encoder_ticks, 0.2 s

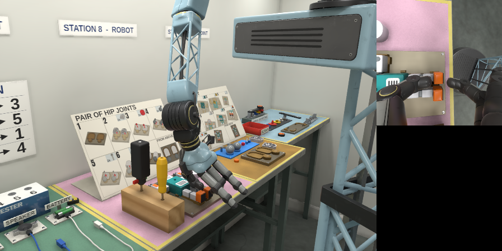R joints -12 79 23 121 76 -46 107, 397 153 45, 4 -37 -93, -93 -36 10, 31, tips 0 -28 158, 30 122 160, 0 26 160, -30 123 158. Torso joints 820. Camera -384 599 510, 87 -42 -27, -43 -90 1
1916,2948,2315,3429,2910,1526,3268,31,0,-28,158,30,122,160,0,26,160,-30,123,158,820

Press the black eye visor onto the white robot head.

1916,2948,2315,3429,2910,1526,3268,31,0,-28,157,30,123,158,0,26,160,-30,125,157,820
